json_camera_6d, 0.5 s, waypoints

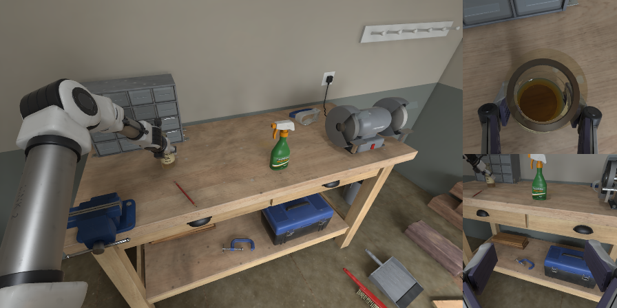R 574 232 505, -61 -41 68, 79 -40 47, 96. L -276 -10 928, -5 20 98, 100 -5 6, 57. Camera 617, 0 -80 -60
{"right": {"position": [0.574, 0.232, 0.505], "rotation": [-0.079, -0.817, -0.571, 0.788, -0.402, 0.467], "gripper": 0.096}, "left": {"position": [-0.276, -0.010, 0.928], "rotation": [-0.057, -0.979, 0.195, 0.997, -0.045, 0.062], "gripper": 0.057}}

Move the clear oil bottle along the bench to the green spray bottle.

{"right": {"position": [0.573, 0.232, 0.505], "rotation": [-0.080, -0.817, -0.571, 0.788, -0.403, 0.466], "gripper": 0.096}, "left": {"position": [-0.277, -0.026, 0.915], "rotation": [-0.057, -0.979, 0.197, 0.997, -0.046, 0.062], "gripper": 0.043}}
